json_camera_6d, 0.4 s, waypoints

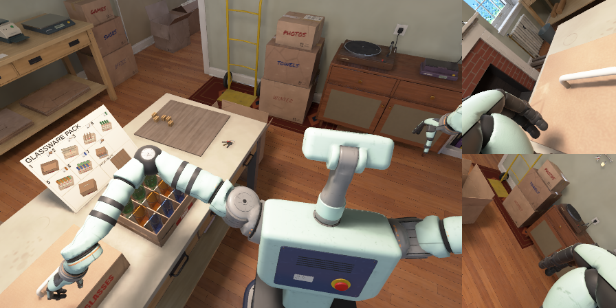R 653 -45 896, 1 70 71, 16 -70 69, 81, tips 13 -10 103, 18 89 104, 3 90 105. L -457 386 747, 1 71 71, 90 -31 29, 30, tips 13 -18 105, 18 -61 105, 3 -61 105. Base. Camera 1768, -1 -70 -71
{"right": {"position": [0.653, -0.045, 0.896], "rotation": [-0.987, -0.110, 0.121, 0.163, -0.701, 0.694], "gripper": 0.081, "thumb": [0.013, -0.010, 0.103], "index": [0.018, 0.089, 0.104], "middle": [0.003, 0.090, 0.105]}, "left": {"position": [-0.457, 0.386, 0.747], "rotation": [-0.426, -0.636, 0.643, 0.905, -0.309, 0.294], "gripper": 0.030, "thumb": [0.013, -0.018, 0.105], "index": [0.018, -0.061, 0.105], "middle": [0.003, -0.061, 0.105]}, "base": [0.000, 0.000, 0.000]}

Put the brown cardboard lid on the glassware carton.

{"right": {"position": [0.653, -0.045, 0.896], "rotation": [-0.986, -0.110, 0.122, 0.164, -0.702, 0.693], "gripper": 0.081, "thumb": [0.013, -0.010, 0.103], "index": [0.018, 0.089, 0.104], "middle": [0.003, 0.090, 0.105]}, "left": {"position": [-0.511, 0.371, 0.771], "rotation": [-0.011, -0.710, 0.704, 1.000, -0.015, 0.000], "gripper": 0.030, "thumb": [0.013, -0.018, 0.105], "index": [0.018, -0.060, 0.106], "middle": [0.003, -0.061, 0.105]}, "base": [0.000, 0.000, 0.000]}
